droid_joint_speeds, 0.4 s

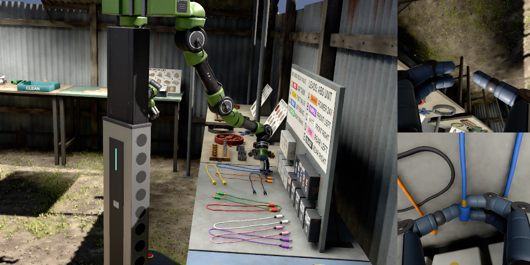R joints 13 26 42 -30 -95 -31, 520 -396 2, 8 -14 -99, 90 44 1, 7, tips 0 -12 126, 12 11 129, -12 12 130. L joints 26 -16 122 -35 -81 -103, 373 420 184, 25 4 -97, -17 98 0, 24, tips 0 21 130, 12 -20 131, -12 -20 131. Torso joints 821. Base. Camera -1311 -1676 766, 69 68 -24, 71 -70 5

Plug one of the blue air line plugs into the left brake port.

[-0.19, -0.13, 0.53, -0.20, -0.12, -0.65, 1.00, 0.000, -0.007, 0.008, 0.000, 0.007, 0.006, 0.000, 0.005, 0.004, 0.00, 0.00, 0.00, 0.00, 0.00, 0.00, 0.82, 0.000, 0.000, 0.000, 0.000, 0.000, 0.000, 0.000, 0.000, 0.000, 0.000, 0.000, 0.000, 0.000]
